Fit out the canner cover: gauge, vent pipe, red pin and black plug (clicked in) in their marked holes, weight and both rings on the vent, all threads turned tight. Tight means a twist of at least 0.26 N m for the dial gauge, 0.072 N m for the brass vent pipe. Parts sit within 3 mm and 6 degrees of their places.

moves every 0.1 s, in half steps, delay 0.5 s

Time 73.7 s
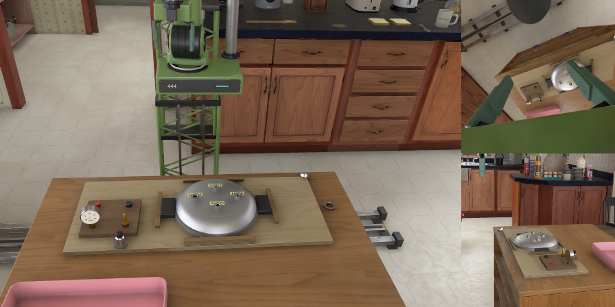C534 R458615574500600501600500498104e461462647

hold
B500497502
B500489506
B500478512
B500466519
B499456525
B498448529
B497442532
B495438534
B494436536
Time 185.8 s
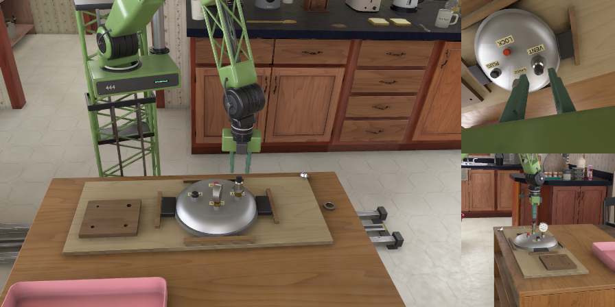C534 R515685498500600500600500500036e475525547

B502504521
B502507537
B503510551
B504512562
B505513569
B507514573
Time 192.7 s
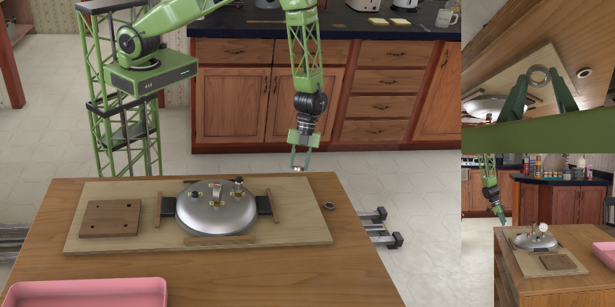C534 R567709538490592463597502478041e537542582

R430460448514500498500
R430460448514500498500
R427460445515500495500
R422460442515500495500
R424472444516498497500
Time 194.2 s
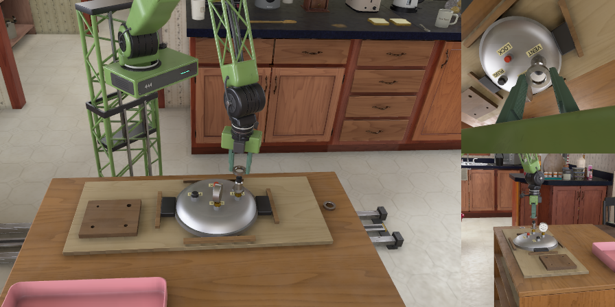C534 R515685499500600500598500478041e483521547

R502532499
R500538500
R500536500
R500534500
R500536500
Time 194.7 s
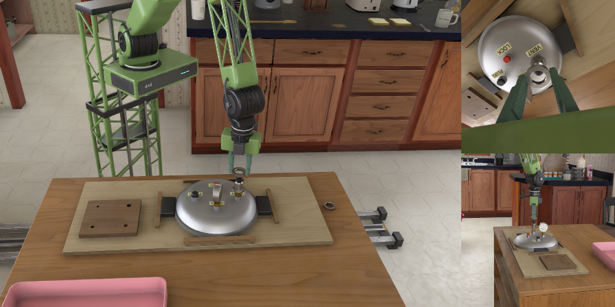C534 R515686498500600500598500478041e483522546

R500532500
R500524500
R500514500
R500506500
hold
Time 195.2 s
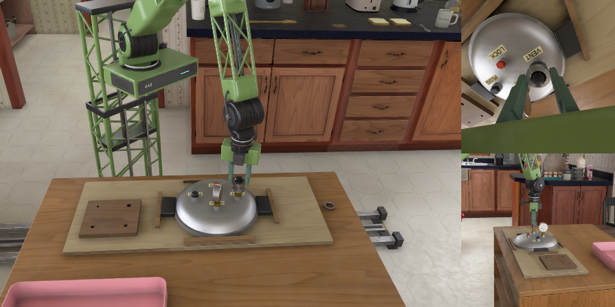C534 R515696498500600500598500478041e486528542

hold
R500502500500500500512
hold
hold
hold
hold
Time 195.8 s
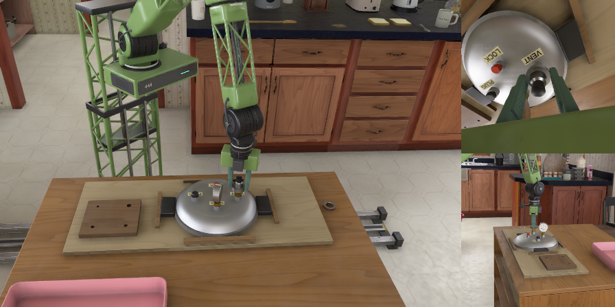C534 R515700498500600500598500478041e488532540

hold
R500488500
R500470500
R507442502500502500500
R518426503500506500500
R545436505500514500500
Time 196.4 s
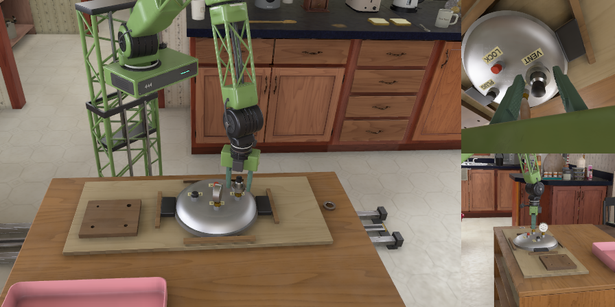C534 R515701498500600500598500478053e488533539

R572466510500522500500
R597502510501530502500
R610526512500536500500
R617542513500538500500
R617552515500538500500
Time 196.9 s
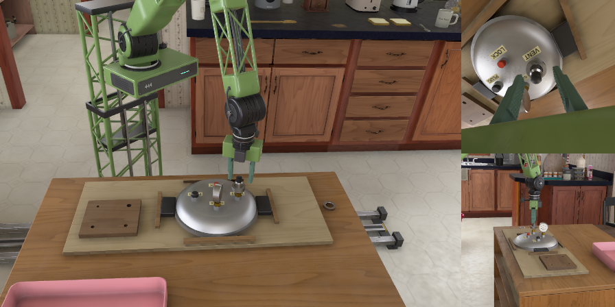C534 R518688499500600499597499475053e486523547

R617556515499536498500
R617558513499536498500
R617556513499536498500
R617556515499538498500
R613556514499536498500
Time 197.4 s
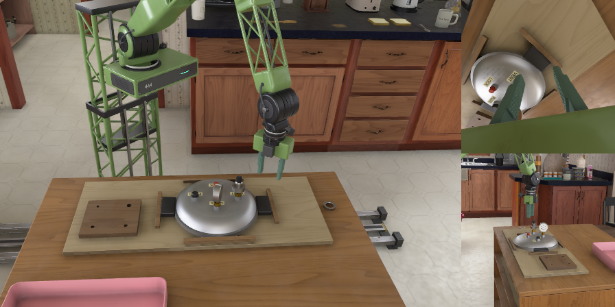C534 R541690502499600500587500450053e501531551

R608556511500534500500
R589552511500528500500
R563546508499520498500
R532532503499512498500
R513520500
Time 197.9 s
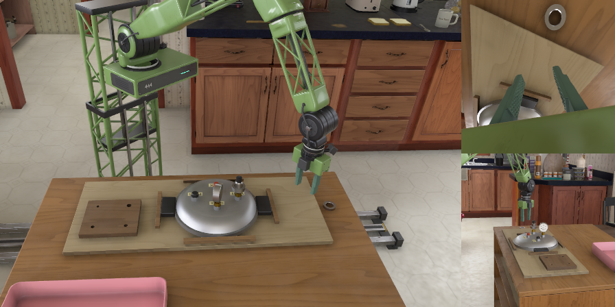C534 R573705506500600500565500424053e522550553

hold
hold
hold
hold
hold
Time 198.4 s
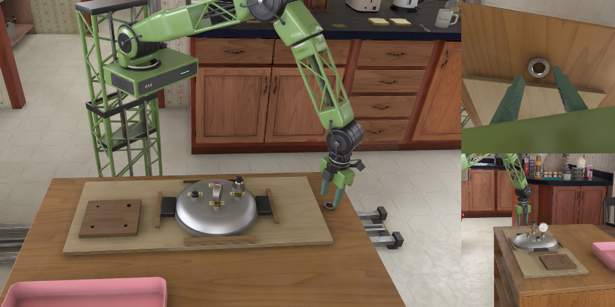C534 R593718508499600500546501411053e535568556

hold
R498500501
hold
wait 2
R502508499
R502516499
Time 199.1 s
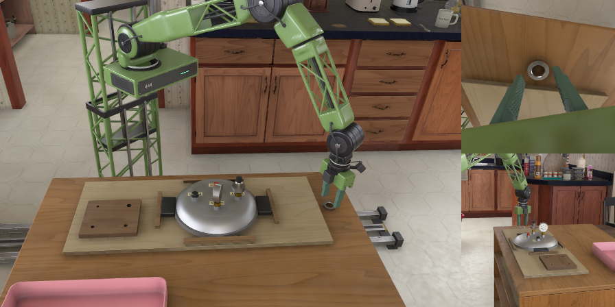C534 R593719508500600500546500411053e535568556

R500528500
R500532500
R500524500
R500510500
hold
R500502500500500500460
